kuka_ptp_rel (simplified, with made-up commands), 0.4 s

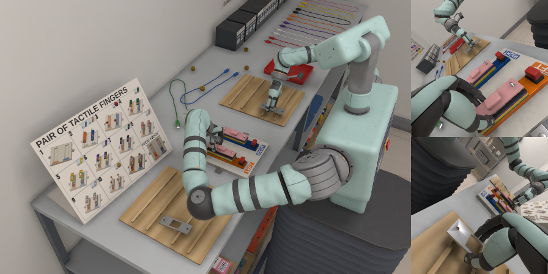R joints 28 86 -28 119 135 -71 -42, 372 -277 891, 0 2 -100, 0 100 2, 29, tips 13 19 104, 18 60 105, 4 61 105. L joints 63 44 -46 101 117 -87 -2, 455 55 907, -11 1 -99, -1 100 1, 25, tips 12 -20 105, 18 -57 105, 3 -58 105. Torso joints 216. Base. Camera 15 927 1847, 36 -64 -68, -87 -50 1

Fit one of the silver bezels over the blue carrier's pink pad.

R: PTP_REL {A1 0.97, A2 1.51, A3 0.96, A4 0.51, A5 2.26, A6 -0.95, A7 0.92}
R: GRIP(14.7)
L: PTP_REL {A1 -0.16, A2 0.08, A3 0.05, A4 -0.14, A5 0.06, A6 0.00, A7 -0.30}
L: GRIP(11.5)
L: SET_thumb({thumb_x -0.7, thumb_y -0.4, thumb_z -0.1})
L: SET_index({index_x -0.8, index_y -0.8, index_z -0.5})
L: SET_middle({middle_x 0.0, middle_y -0.9, middle_z 0.4})
